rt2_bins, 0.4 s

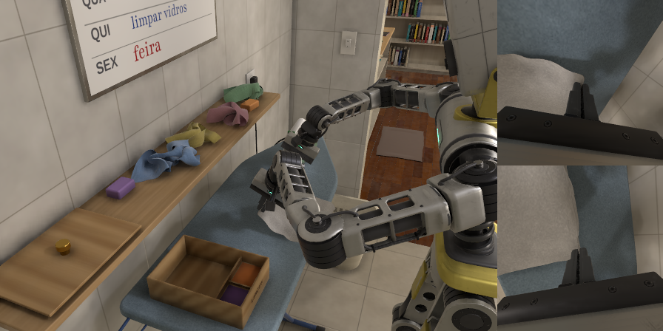R 512 -174 967, 42 21 -88, 91 -5 42, 2. L 525 32 967, 39 -26 -88, 91 -6 42, 2. Base. Camera 236 941 1653, 30 -81 -50, -94 -33 -2

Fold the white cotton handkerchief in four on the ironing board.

0 132 128 128 128 128 128 247 132 127 128 128 127 128 247 128 128 128
